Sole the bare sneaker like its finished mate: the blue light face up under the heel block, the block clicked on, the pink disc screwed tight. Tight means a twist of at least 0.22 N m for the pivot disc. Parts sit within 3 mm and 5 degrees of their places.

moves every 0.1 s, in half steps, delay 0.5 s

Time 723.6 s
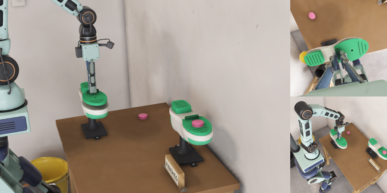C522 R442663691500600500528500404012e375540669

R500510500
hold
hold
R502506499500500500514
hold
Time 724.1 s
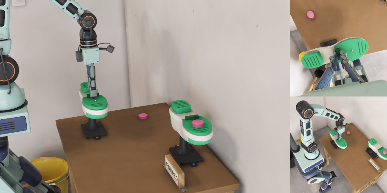C522 R442666691500600500528500404012e377541670

hold
hold
R500492500
R501474502
R513470515500492500504
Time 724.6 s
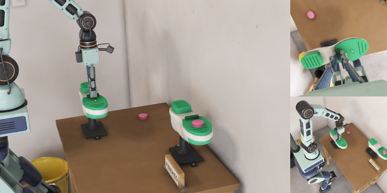C522 R442667691500600500528500404022e378541670

R536480535500476500500
R558496555498460501508
R570508568498446501500
R576518574500438500507
R578526574502436499500
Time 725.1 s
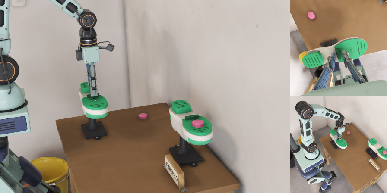C522 R443663692500600500530500405027e376541670

R576532572502436499507
R573538569502438499500e573544546
R572546567502444499506
R569554566501452497500
R563562560501468497500
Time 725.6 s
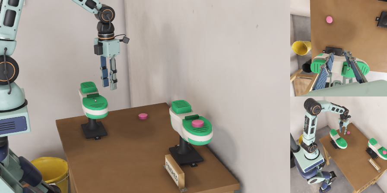C522 R462666710499600499572500431042e395547681

R558572555501486497500
R548582545
R536590533
R523582518501500497503
R511562509501500497503
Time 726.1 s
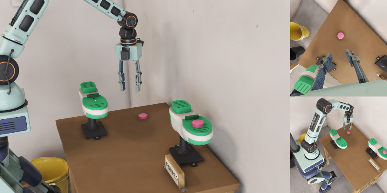C522 R480679728499600499596501472054e416562694

R503534503
R500514500
R499504498
hold
hold
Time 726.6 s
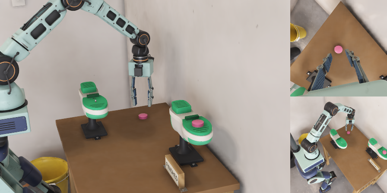C522 R489699736499600499596501473057e427576701

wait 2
R498510501
R498522501500502500500
R498534501
R498534501
R498530501
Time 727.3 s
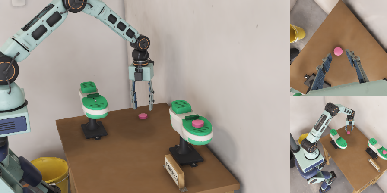C522 R489702736500600500596500473057e428578702

R500520500
R500510500
hold
hold
R500500500500502500471
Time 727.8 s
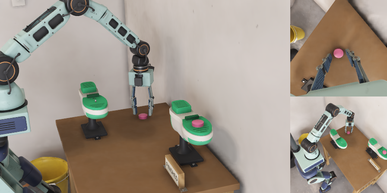C522 R488710736500600500596500472057e431582703

hold
hold
hold
hold
hold
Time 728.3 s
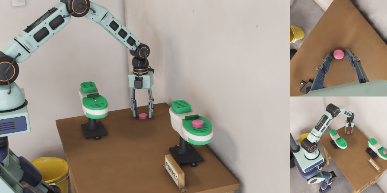C522 R488711736500600500596500472057e431583703

hold
hold
R499482498500498500500
R496460495500494500500
R489434485502476499500
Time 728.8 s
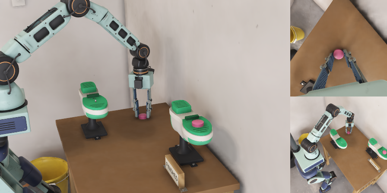C522 R488711736500600500596500471038e431583703

R478418469501458502500
R469412455501448502500
R462418447499444503500
R456422441499442503500
R452424436499442503500
R451430434501444502500e439442446
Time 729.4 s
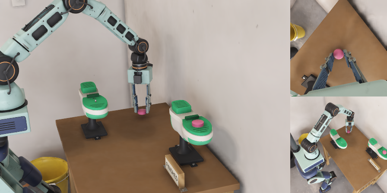C522 R487703735501600500598499480038e428577700

R451434432499442503500
R448436430499442503500
R445440427499442503500
R445444425501442502500
R442450424501442502500
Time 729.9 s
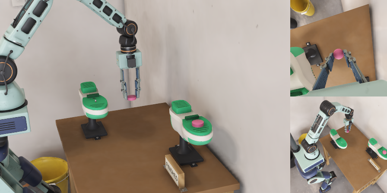C522 R475678718501600500593499537038e412555681

R441458422499444503500
R441468422499444503500
R447490427499448503500
R455514437500454500500
R473530460498462501500
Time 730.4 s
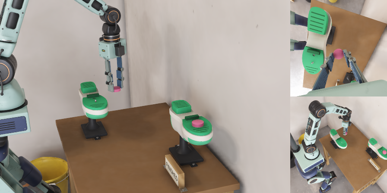C522 R460662698501600501560499580038e389543669

R489534485498472501500
R499524498499486503500
R500510500
hold
hold
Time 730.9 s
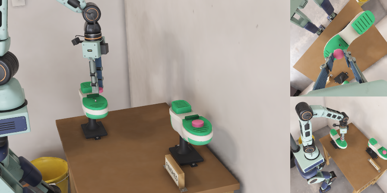C522 R446659679501600501516499599038e374540666

hold
R499502498
R499506498
R500510500
R502512499
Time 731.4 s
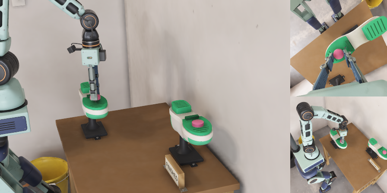C522 R446663679500600500507500600038e377540666

R502514499
hold
hold
R498506501
hold
hold
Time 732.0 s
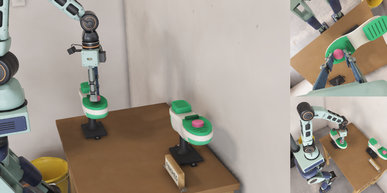C522 R445664678500600500507500600038e378540666

hold
hold
Re499500509
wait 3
R498506501500500500500e499500511
Re500500513
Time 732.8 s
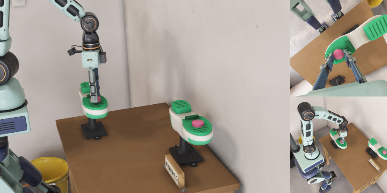C522 R446665678500600500507500600038e378541666

hold
hold
Re499500511
hold
hold
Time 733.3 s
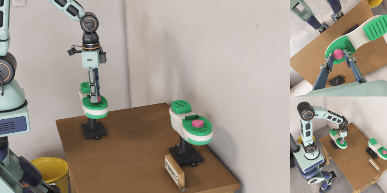C522 R446665678500600500507500600038e378541668

Re500502513
hold
Re499500517
hold
R498506501500520500500e500502515
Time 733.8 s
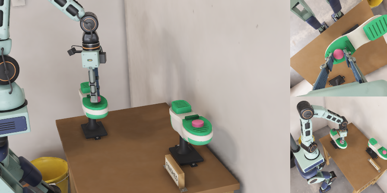C522 R446665678500600500507500600038e377541669

R500506500500564500500
R500506500500598500500
R498506501500612500500
R498506501498612501500
R498506501498612501500e499502517
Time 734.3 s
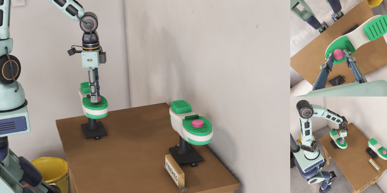C522 R446665678500600500507500600038e377541672

R500506500500612500500
R501506502498612501500
R501506502498614501500e500502521
R501504502500614500500
R501504502500612500500e498502528
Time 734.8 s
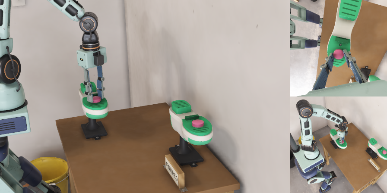C522 R446665678500600500579500562038e377541673

R501504502500612500500
R501504502500614500500e498508545
R501504502498612501500
R501504502498612501500
R501504502499612498500e498520572
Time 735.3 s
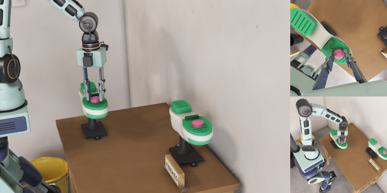C522 R446665678500600500593500463038e376542677

R501504502497612499500
R501504502498614501500
R501504502498614501500
R501502502498612501500
R501502502498612501500e507554586
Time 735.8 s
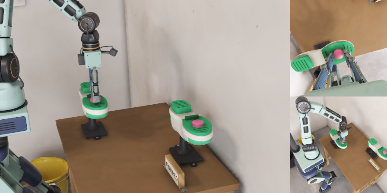C522 R445665678500600500514501401038e376544688

R501502502498612501500
R501502502498614501500
R501502502498612501500
R501502502498612501500
R501502502500610500500
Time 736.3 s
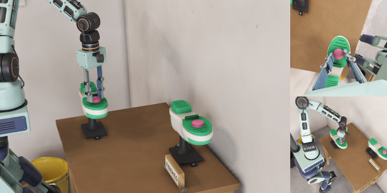C522 R445666678500600501416501446038e376555714

R501502502500610500500e521566552
R501502502500612500500
R501502502500610500500
R501500502500608500500
R501500502500588500500e523566533
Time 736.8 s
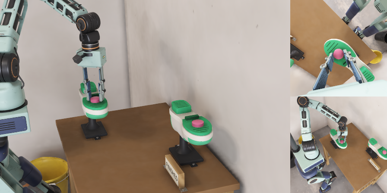C522 R445666678500600500408500538038e378568728

R501500504502548499500
R501500504500514500500
hold
hold
R501500504502498499510
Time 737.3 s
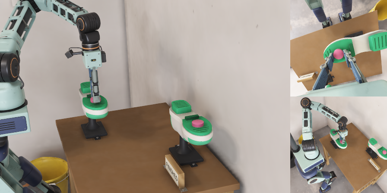C522 R445666678500600500494500600038e385588742

hold
hold
hold
R499500498500482500500
R499500498498442501500e492476488
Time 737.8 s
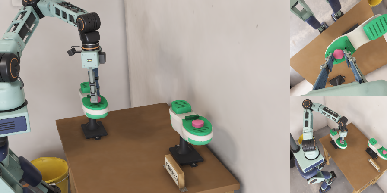C522 R445666678500600500507500600038e386590743

R499500498498408501500
R500500500500394500500
R500500500500392500500
R500500500500392500500e484446463
R500500500500392500500
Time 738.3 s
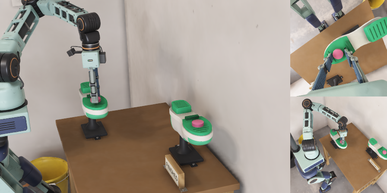C522 R446666678500600500496500600048e385589742

R500500500500392500500
R500500500500394500500
R500500500500394500500
R500500500500392500500e487450441
R499500498500392500500
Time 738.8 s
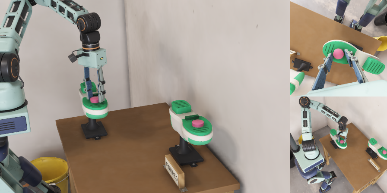C522 R446666679500600500414500551048e381574734

R500500500500394500500
R500500500500394500500
R500500500500394500500e496460430
R498500501500394500500
R499500498500394500500
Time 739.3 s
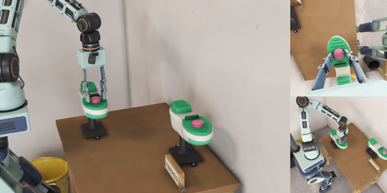C522 R446666678500600500417500445048e376556715

R499500498500394500500
R500500500500394500500e505482436
R500500500500394500500
R500500500500394500500
R500500500501394502500
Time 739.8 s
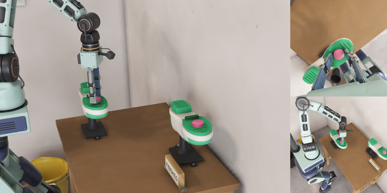C522 R445666679500600500493500400048e375547699

R500500500501394502500e504498480
R500500500500392500500
R498500501500392500500
R499500498500394500500
R500500500500394500500
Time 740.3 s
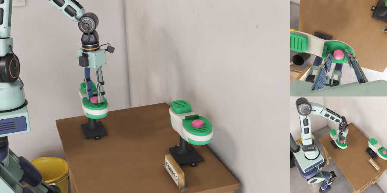C522 R446666678500600500586500449048e376542679

R500500500500394500500
R500500500501392502500
R500500500501394502500
R500502500502402499500
R500500500502422499500
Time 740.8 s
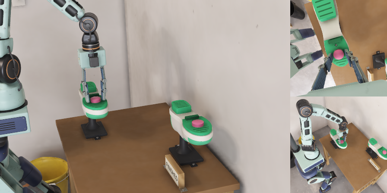C522 R446666678500600500593500537048e377541675

R500500500500448500500
R501500502500474500500
hold
hold
R500500500500500500480
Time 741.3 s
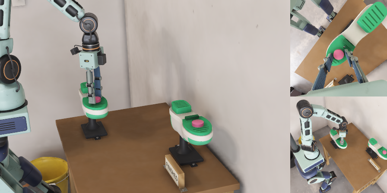C522 R445666678500600500524500597048e377541673

hold
hold
hold
hold
hold
R500500500500518500500
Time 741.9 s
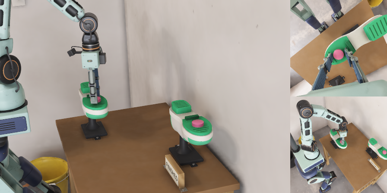C522 R446666679500600500506500600046e377541672

R500500500500562500500e501500508
R500500500500596500500
R500500500500608500500
R500500500500610500500
R500500500498612501500
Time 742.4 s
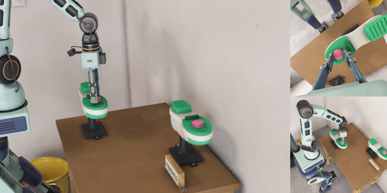C522 R446666678500600500508500600038e377541672

R500500500498610501500e499502515
R500500500498610501500
R500500500498612501500
R500500500500612500500e498502520
R500500500500610500500
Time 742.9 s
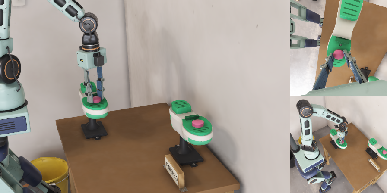C522 R446666678500600500584500554038e377541674

R500500500498610501500
R500500500498612501500e496506535
R500498500498612501500
R500498500498612501500e494512559
R500498500498610501500
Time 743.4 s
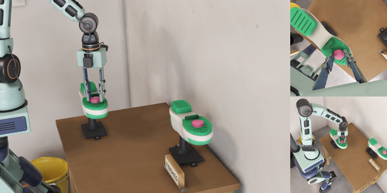C522 R446666678500600500589500455038e376542679

R500498500498610501500e496524579
R501498502498610501500
R501498502498610501500
R501498502498610501500
R501498502498610501500e503550587
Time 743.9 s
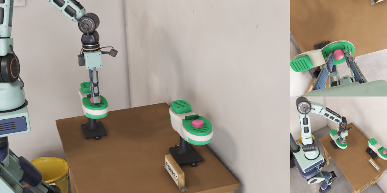C522 R446666678500600500505500400038e376545691

R501496502498610501500
R501496502498610501500
R501496502498610501500
R501496502498612501500
R501496502500610500500
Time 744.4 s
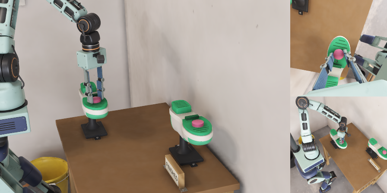C522 R445666678500600501416501446038e376555713

R501496504500610500500
R501496504500610500500e520564548
R501496504500610500500
R501496504500612500500
R501496504500592500500
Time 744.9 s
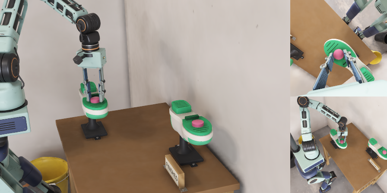C522 R445666678500600500411500546038e379570731

R501496504500552500500
hold
hold
R501496504500498500510
hold
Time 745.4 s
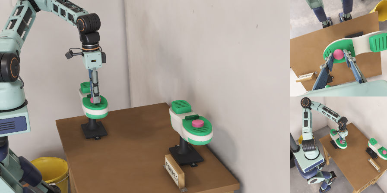C522 R445667678500600500493500600038e384586741

R501496502
hold
R499500498500498500500
R499502498500464500500e495486491
R497502499500420500500
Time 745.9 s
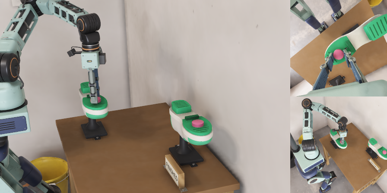C522 R446666679500600500507500600044e384587742

R497500499500398500500
R500498500500394500500
R500500500500394500500e486446463
R500500500500394500500
R500500500500392500500
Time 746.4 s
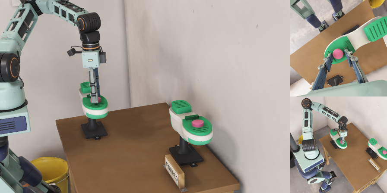C522 R446666678500600500487500599048e383583739

R500500500500392500500
R500500500500392500500
R500500500500392500500
R499500498500392500500
R499500498500392500500e492458435
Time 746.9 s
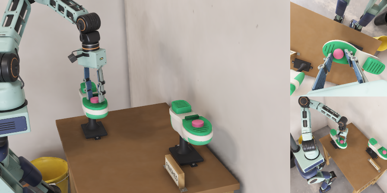C522 R446666679500600500409500542048e379567728

R500500500500394500500
R500500500500394500500
R500498500500394500500
R500500500500394500500
R500500500500394500500e503476432
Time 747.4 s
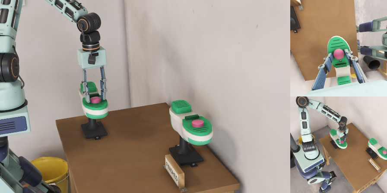C522 R446666678500600500416500445048e376553710

R500500500500394500500
R500500500500394500500
R500500500500392500500
R499500498500394500500e503496470
R500500500501396502500
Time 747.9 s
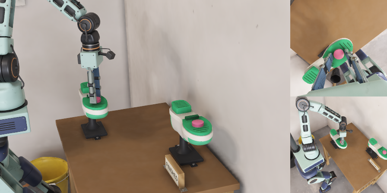C522 R446666679500600500503500400048e376544689

R501500502501394502500
R500500500500392500500
R499500498502392499500
R500500500502394499500
R500500500500394500500
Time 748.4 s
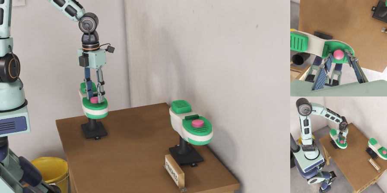C522 R446666678500600500586500449048e377542678

R498500501500394500500
R500500500500392500500
R500500500500392500500
R500500500500410500500
R500500500500434500500
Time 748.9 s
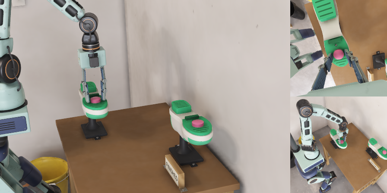C522 R446666678500600500593500537048e377541674

R500500500500464500500
R500500500500486500500
hold
R500500500500502500480
hold
